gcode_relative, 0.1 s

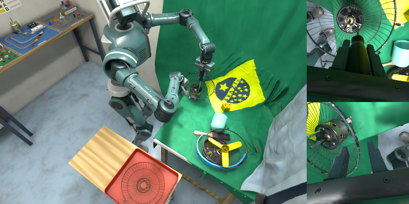R 383 -61 895, 28 30 -91, -62 -67 -41, 35. L 494 24 976, 0 -1 -100, 82 -58 0, 29. Base. Camera 328 -888 1820, -11 61 -78, 99 14 -4

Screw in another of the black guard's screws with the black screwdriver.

T2 G91 G1 X0.1 Y0.0 Z-2.1 A-0.1 B0.0 C0.2 S0.0
